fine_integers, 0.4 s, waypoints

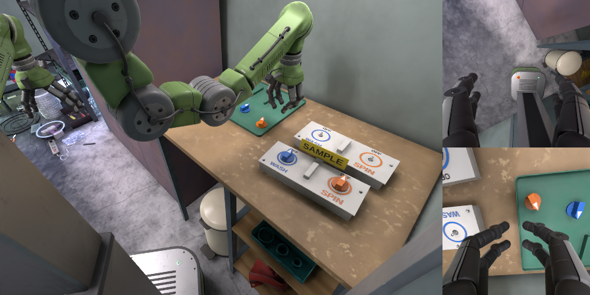R 328 -604 86, 0 0 -100, 85 53 0, 21, tips 19 -18 146, 18 19 147, -18 18 147, -18 -18 146. L 430 160 107, 0 0 -100, 0 -100 0, 126, tips 18 74 147, 18 -74 147, -18 -74 147, -18 74 147. Base. Camera -286 -339 524, 72 -6 -70, -13 -99 -5
32818,-60409,8552,15201,27485,-59,2110,1869,-1850,14616,1842,1860,14685,-1842,1820,14651,-1842,-1829,14642,42984,15998,10721,-31396,-3,34,12610,1843,7400,14657,1842,-7407,14654,-1842,-7407,14654,-1842,7408,14654,0,0,0

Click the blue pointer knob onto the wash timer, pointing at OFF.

44639,-51777,6227,15833,27099,32,2124,1869,-1785,14612,1842,1870,14680,-1842,1742,14642,-1842,-1802,14635,42995,16007,10713,-31416,-3,22,12610,1842,7400,14657,1842,-7407,14654,-1842,-7407,14654,-1842,7408,14654,7,2,6
